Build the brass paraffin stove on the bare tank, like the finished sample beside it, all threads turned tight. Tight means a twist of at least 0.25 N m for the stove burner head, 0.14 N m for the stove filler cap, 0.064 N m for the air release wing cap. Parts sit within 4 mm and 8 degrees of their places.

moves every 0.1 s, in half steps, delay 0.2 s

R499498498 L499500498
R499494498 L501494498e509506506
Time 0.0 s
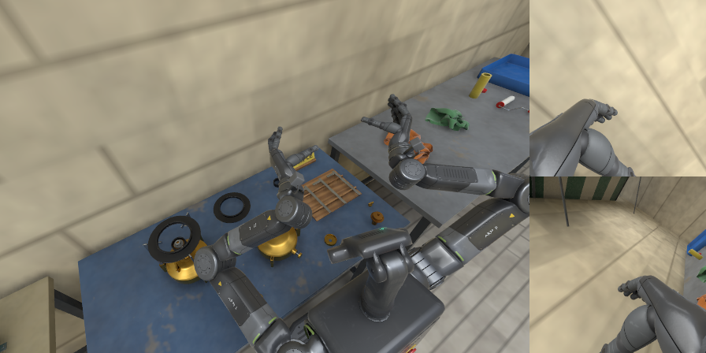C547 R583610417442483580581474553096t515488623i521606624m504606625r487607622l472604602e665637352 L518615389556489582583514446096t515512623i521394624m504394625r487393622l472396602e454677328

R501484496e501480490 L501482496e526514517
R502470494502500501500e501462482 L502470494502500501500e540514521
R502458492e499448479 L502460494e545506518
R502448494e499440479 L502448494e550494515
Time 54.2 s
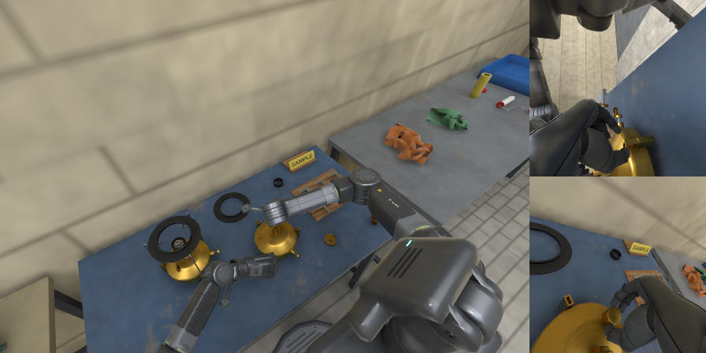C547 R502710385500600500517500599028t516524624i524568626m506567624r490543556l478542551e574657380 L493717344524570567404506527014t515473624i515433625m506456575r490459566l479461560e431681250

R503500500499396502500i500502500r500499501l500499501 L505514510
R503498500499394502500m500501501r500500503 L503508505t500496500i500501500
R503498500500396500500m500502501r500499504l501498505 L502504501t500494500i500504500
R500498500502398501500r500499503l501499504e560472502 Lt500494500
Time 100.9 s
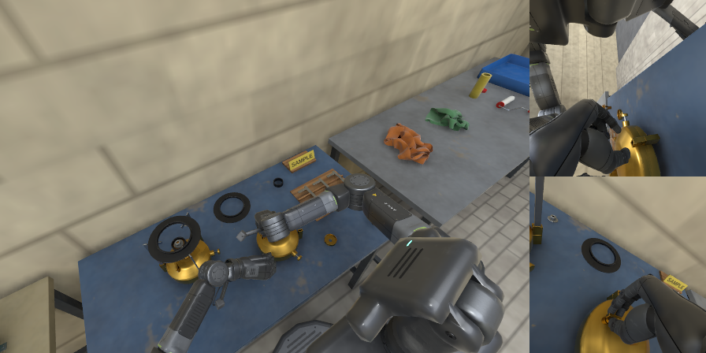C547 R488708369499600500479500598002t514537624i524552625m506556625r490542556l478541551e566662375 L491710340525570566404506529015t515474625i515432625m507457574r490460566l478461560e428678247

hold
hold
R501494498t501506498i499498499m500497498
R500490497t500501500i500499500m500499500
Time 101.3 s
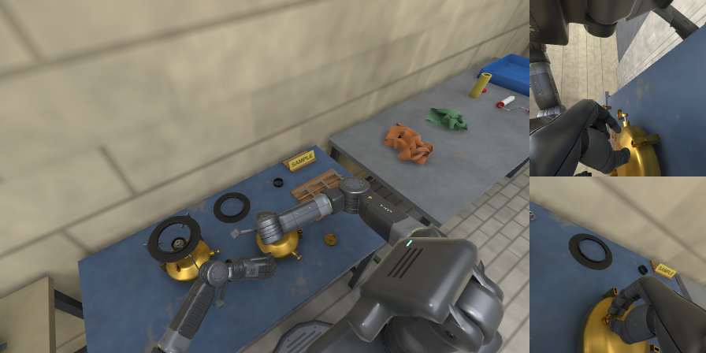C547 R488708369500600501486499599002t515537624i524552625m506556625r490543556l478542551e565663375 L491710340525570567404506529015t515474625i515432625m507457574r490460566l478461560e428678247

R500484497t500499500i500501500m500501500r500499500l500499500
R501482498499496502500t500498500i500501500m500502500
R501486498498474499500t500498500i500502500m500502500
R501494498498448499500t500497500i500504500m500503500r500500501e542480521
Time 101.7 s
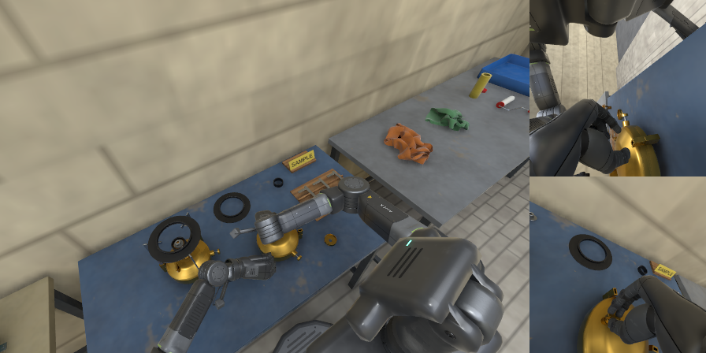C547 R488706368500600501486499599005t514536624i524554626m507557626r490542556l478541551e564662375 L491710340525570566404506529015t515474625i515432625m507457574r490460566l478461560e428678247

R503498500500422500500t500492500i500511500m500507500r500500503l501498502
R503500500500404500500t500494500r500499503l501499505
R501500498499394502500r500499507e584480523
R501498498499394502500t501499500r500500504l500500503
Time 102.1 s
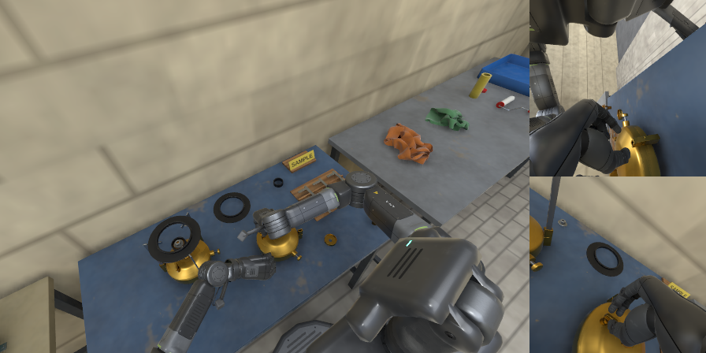C547 R488705368500600500454500589012t514533624i524558625m507561625r490542557l478540551e572659379 L491710340525570567404506529015t515474625i515432625m507457574r490460566l478461560e428678247

R501498498499400502500r500500503l500500502
R501500498499406502500r500500502l500500502e535468509
R500500500499412502500
R500496500499416502500r500500502l500500502
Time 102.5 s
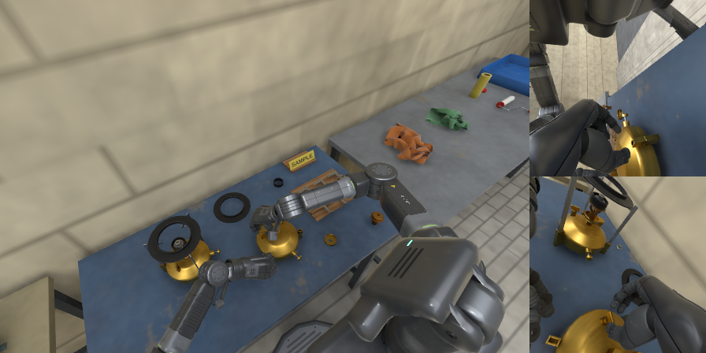C547 R488705368501600500404501527022t515529624i524565625m507565625r490541563l478539557e588653383 L491710340525570567404506529015t515474625i515432625m507457574r490460566l478461560e428678247

R500498500499416502500r500500502
R500498500499414502500l501500501
R501500498499412502500r500499501l501500501
R503500497500404500500
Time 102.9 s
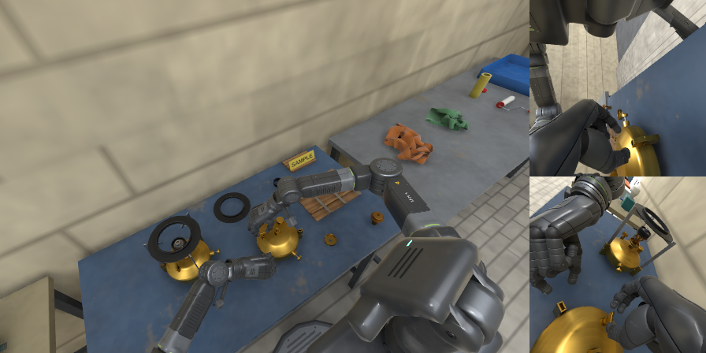C547 R488705368501600500403501475022t515529624i524565625m507565625r490541565l478539559e587651383 L491710340525570566404506529015t515474625i515432625m507457574r490460566l478461560e428678247

R503500497500398500500
R500502497500394500500
R500510497499392502500t500499500i500499500m500499500e397492466
R501514498502404501500t500504500i500495500m500495500e403482465
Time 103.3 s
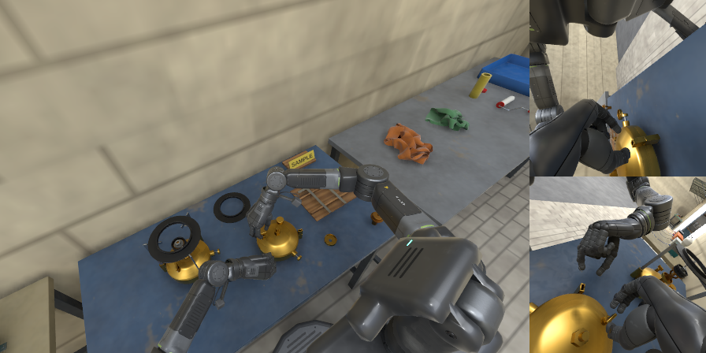C547 R488705368501600500440500420022t515529624i524565625m507565625r491540566l479539559e576655380 L491710340525571566404506529015t515474625i515432625m507457574r490460566l478461560e428678247

R503514500502420501500e418482466
R503510500501446498500i500495500m500495500
R503504500501476498500t500503500i500495500m500495500
Rt500503500i500495500m500495500
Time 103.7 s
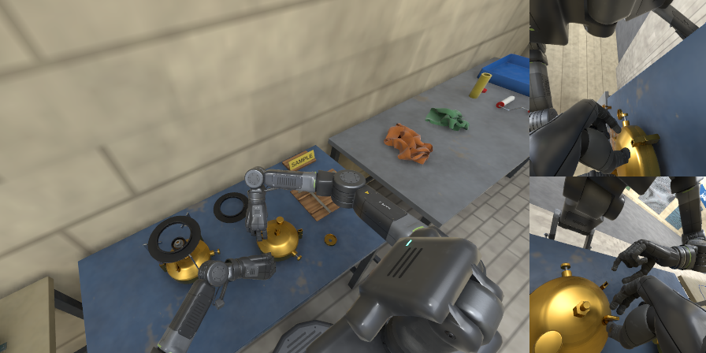C547 R488707368500600499504499400016t515531624i524562625m507561625r491540566l479539559e556653373 L491710340525570567404506529015t515474625i515432625m507457574r490460566l478461560e428677247

Ri500494500m500494500
R501500498502514501500t500503501i500494500m500494500
R500500500500534500500t500504501i500494500m500499500
R502500501500558500500t500501499i499499499m499498498
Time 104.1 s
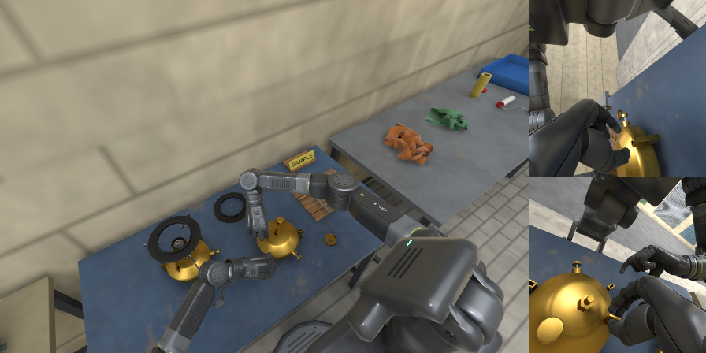C547 R488708368501600500515500401007t515534624i524556626m507556626r491540566l479539559e553653372 L491710340525570566404506529015t515474625i515432625m507457574r490460566l478461560e428677247

R502500501500576500500t500506497i499498498m499496497r500500499l500500499e577512533
R502500501500586500500t501509496i498497498m499493497r500500497l500500497
R502500501499590502500t501510497i499495498e588500530
R500498500500590503500r500500497
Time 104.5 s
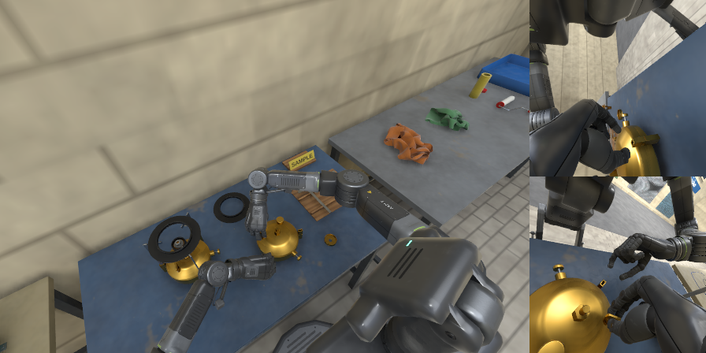C547 R488708368501600500470500405003t515536624i524553625m506555625r491540565l479539559e568655378 L491710340525570566404506529015t515474625i515432625m507457574r490460566l478461560e428678247

R503498500502590501500r500500497l501501498
R503498500500586500500m500494497l501501498
R503498500499584502500r500500497l501501498
R501500498500580503500r499500497l500500498
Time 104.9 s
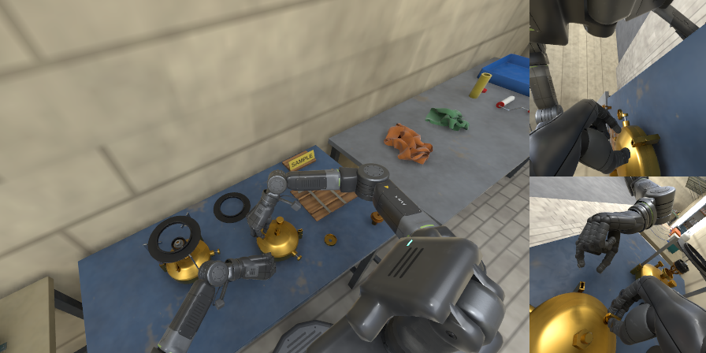C547 R488708368501600500424501435002t515536624i524552625m506554626r491540562l479540556e580654382 L491710340525570567404506529015t515474625i515432625m507457574r490460566l478461560e428677247

R501500498502578501500
R503500497501578498500r500501498l500500498
R503500497500580500500
R501500498500584500500
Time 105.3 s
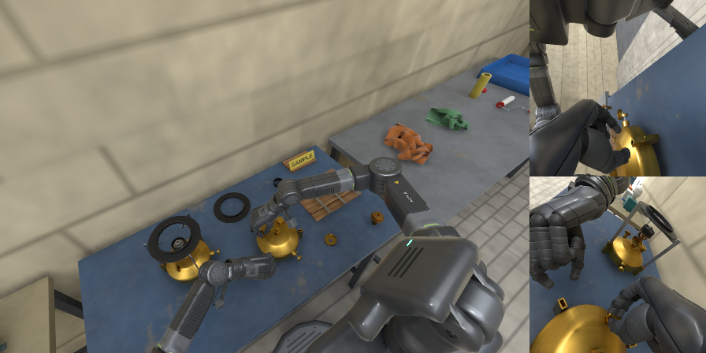C547 R488708368500600500400500494002t515536624i524552625m507554625r490540559l479540553e588649383 L491710340525570566404506529015t515474625i515432625m507457574r490460566l478461560e428677247

R500498500500588500500r499501499l500501499
R500500500501590498500
R501500498503590500500
R501498498503590500500t502510497r500501499l500501499
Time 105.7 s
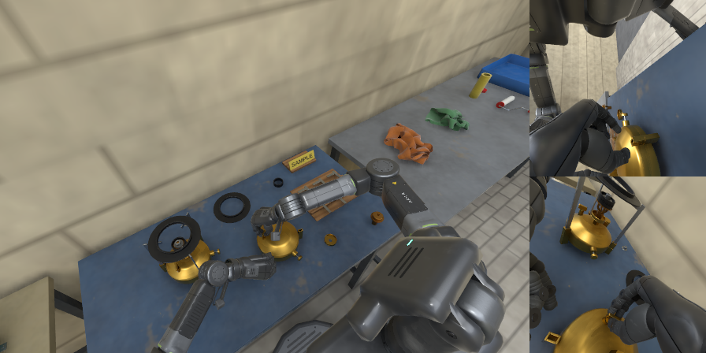C547 R488708368500600499410501544002t515536624i524552625m507554625r490541557l479541552e585651383 L491710340525571566404506529015t515474625i515432625m507457574r490460566l478461560e428677247

R501500498500592500500e423516478
R498500499501588498500
R500498497501578498500
R500498497501562498500e446508477
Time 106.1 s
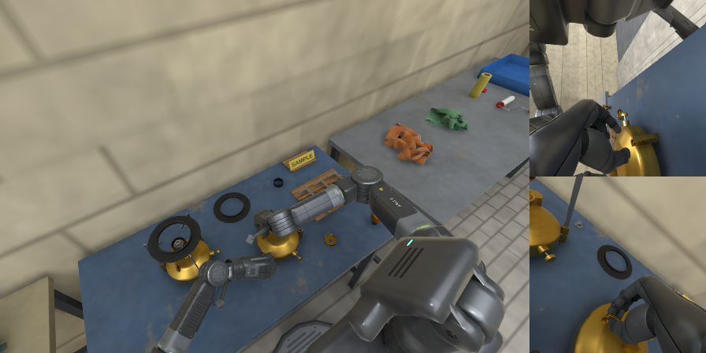C547 R488708369499600499462501592002t515536624i524552625m507554625r490542556l478542551e568657378 L492710340525571566404506529015t515474625i515432625m507457574r490460566l478461560e428678247

R501498498501538498500
hold
hold
R500494497t501508497i499497499m499496498r500501500
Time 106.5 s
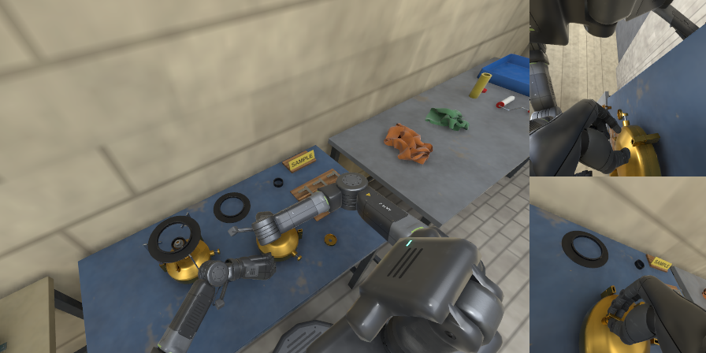C547 R488708368499600500497500600002t515536624i524552625m507554625r490542556l478542551e562658375 L491710340525570567404506529015t515474625i515432625m507457574r490460566l478461560e428678247

R498490496t500503499i500499499m500498499e496488502
R498484496t500499500i500501500m500501500r500499500e493478502
R500480497500496500500t500499500i500501500r500499500e502472507
R501484498500474500500t500498500i500502500m500502500e517464515
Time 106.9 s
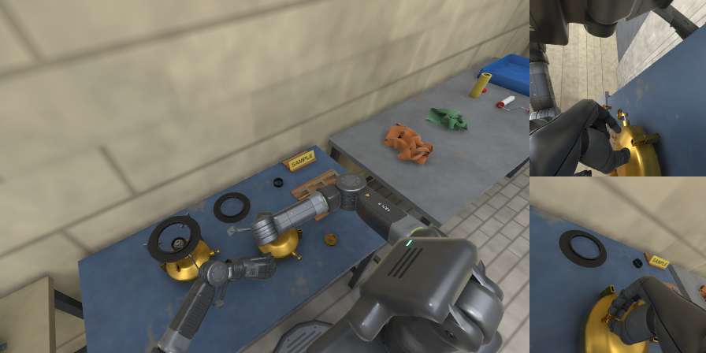C547 R488708368500600500498500600003t515536624i524553625m506554625r490543556l478542551e561657375 L491710340525571566404506529015t515474625i515432625m507457574r490460566l478461560e428678247

R503494500500448500500t500497500i500502500m500502500e541468523
R504496501500422500500t500495500i500506500m500506500r500500501l500500501
R503498500500404500500t500493500i500510500m500509499r500500503l500498503
R501500498500396500500t500496500i500509500r500499503l501497504
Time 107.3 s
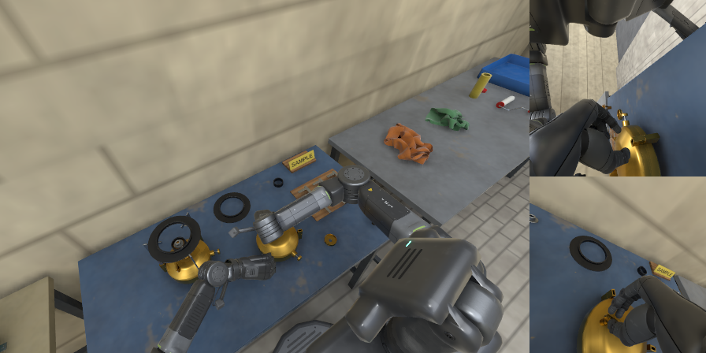C547 R487705368500600500480500598007t515534624i524555625m507556626r490542556l478542551e564651377 L491710340525570567404506529015t515474625i515432625m507457574r490460566l478461560e428678247

R501500498499394502500m500505500r500499507l500499503
R501500498499400502500r500499505l501498503
R502498501499406502500r500500504l501498503
R500498500499412502500r500500502l501499503
